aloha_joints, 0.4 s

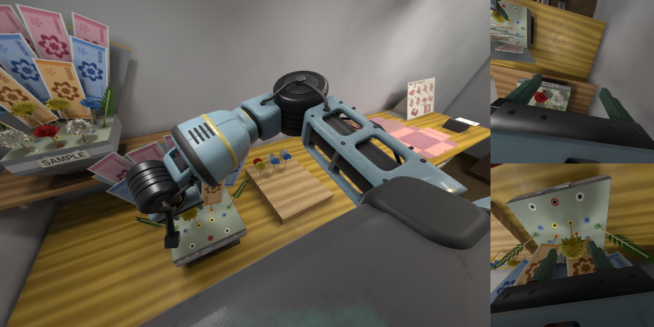R joints 110 8 -106 109 -102 84 -80, 396 -3 240, 35 -13 -93, 0 99 -14, 59. L joints 138 35 -107 53 -68 115 -162, 500 359 571, 0 1 -100, 1 100 1, 110. Torso joints 517. Base. Head -26 41. Camera 88 -36 650, 68 -33 -66, -43 -90 0
[2.403, 0.603, -1.866, 0.922, -1.184, 2.011, -2.831, 1.00, 1.919, 0.144, -1.858, 1.894, -1.774, 1.458, -1.397, 0.54, 0.517, 0.000, 0.000, 0.000, -0.449, 0.720]

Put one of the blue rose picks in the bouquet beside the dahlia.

[2.402, 0.603, -1.866, 0.924, -1.184, 2.010, -2.830, 1.00, 1.978, 0.198, -1.804, 1.969, -1.708, 1.504, -1.367, 0.54, 0.517, 0.000, 0.000, 0.000, -0.448, 0.720]
